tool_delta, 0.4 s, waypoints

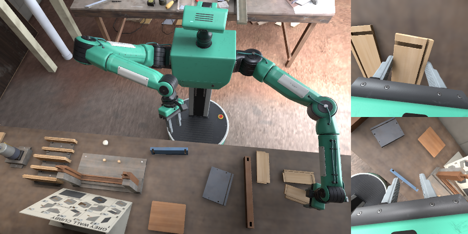R -52 877 420, 8 90 -43, -66 -28 -70, 45. L 611 1209 152, -1 100 4, -36 3 -93, 69. Base. Camera 1269, -5 88 47, 100 5 0

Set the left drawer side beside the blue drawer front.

R547431566483515454500 L351497478524488477490 B500500500
